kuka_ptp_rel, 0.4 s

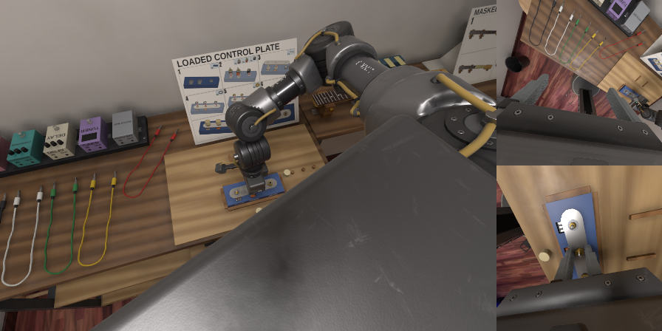R joints 68 35 -110 116 -67 -30 97, 356 -231 55, 0 0 -100, 95 -31 0, 22. L joints 134 20 -130 82 -75 43 143, 577 261 500, 0 0 -100, 0 -100 0, 110. Torso joints 918. Head -36 60. Camera 104 -39 747, 40 -29 -87, -58 -81 0

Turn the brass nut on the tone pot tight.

R: PTP_REL {A1 2.38, A2 -0.97, A3 -3.82, A4 0.18, A5 2.65, A6 0.62, A7 -48.99}
L: PTP_REL {A1 0.02, A2 0.01, A3 0.04, A4 0.06, A5 -0.01, A6 -0.03, A7 0.06}
